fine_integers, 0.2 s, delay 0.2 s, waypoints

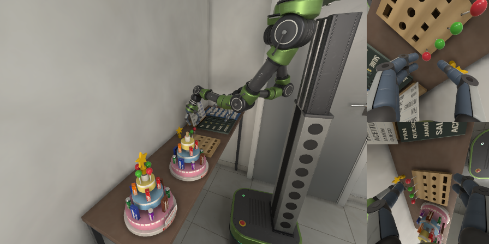R 392 -100 1023, 42 -4 -91, -90 10 -42, 100, tips 0 -59 146, 12 58 147, -12 58 147. L 570 -43 966, -9 -2 -100, 86 50 -8, 38, tips 0 28 146, 12 -27 146, -12 -27 147. Base. Camera 230 1056 1514, 32 -85 -42, -94 -34 -5
39191,-9971,102251,-18752,20985,-4515,9974,0,-5894,14573,1152,5790,14673,-1152,5790,14673,57035,-4295,96572,-15405,-26630,926,3788,0,2810,14555,1151,-2670,14647,-1152,-2705,14666,0,0,0

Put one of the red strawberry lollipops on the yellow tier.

37395,-4686,101595,-15334,20311,1192,10013,0,-5955,14572,1152,5755,14697,-1151,5756,14697,57179,-5224,95190,-15524,-26488,925,3808,0,2700,14516,1152,-2626,14633,-1152,-2758,14688,46,-5,-2
